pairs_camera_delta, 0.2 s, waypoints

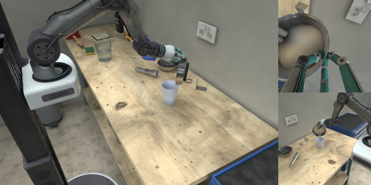R 210 -165 973, 87 11 48, 40 -72 -56, 0, tips 0 -9 123, 2 1 121, -4 3 121. Camera 711, -3 -81 -58

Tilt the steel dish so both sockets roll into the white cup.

position x=-6 y=-4 z=+1 rotation rx=-2.0 ry=+1.8 rz=-5.8 grip=+33 thumb thumb_x=+0 thumb_y=+26 thumb_z=-18 index index_x=-26 index_y=-15 index_z=-28 middle middle_x=+26 middle_y=-15 middle_z=-26
